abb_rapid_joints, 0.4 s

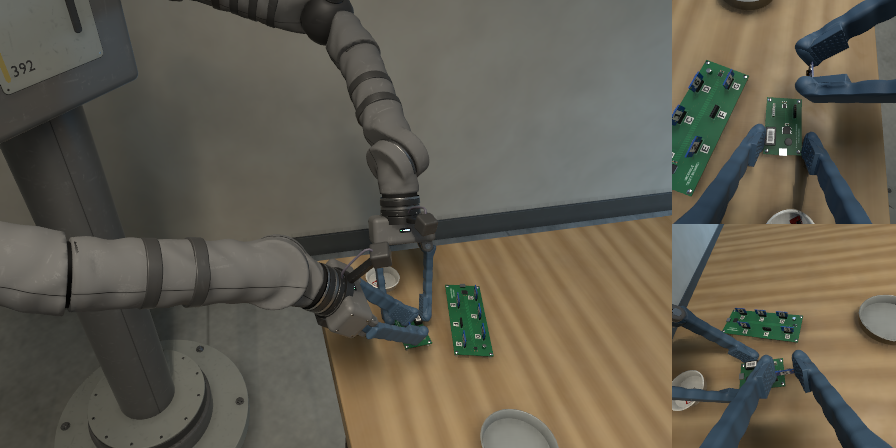R joints 74 20 -102 72 -127 24 21, 716 33 831, 54 55 -64, 71 -70 0, 20. L joints 74 29 -101 70 -102 42 -23, 685 96 780, 33 -42 -85, -78 -62 0, 44. Camera 875 -463 1435, -39 67 -63, 86 50 0
T_ROB_R: MoveAbsJ [74.4,20.2,-102.2,72.0,-126.6,23.8,20.6], vmax, fine, tool0;
T_ROB_R: g_MoveTo 20.4;
T_ROB_L: MoveAbsJ [74.3,28.8,-101.0,70.3,-101.5,42.5,-22.7], vmax, fine, tool0;
T_ROB_L: g_MoveTo 43.8;

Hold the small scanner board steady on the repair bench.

T_ROB_R: MoveAbsJ [70.9,17.8,-100.2,70.8,-133.8,24.9,24.5], vmax, fine, tool0;
T_ROB_R: g_MoveTo 0.0;
T_ROB_L: MoveAbsJ [74.0,28.6,-100.9,69.8,-101.3,42.3,-23.1], vmax, fine, tool0;
T_ROB_L: g_MoveTo 33.9;
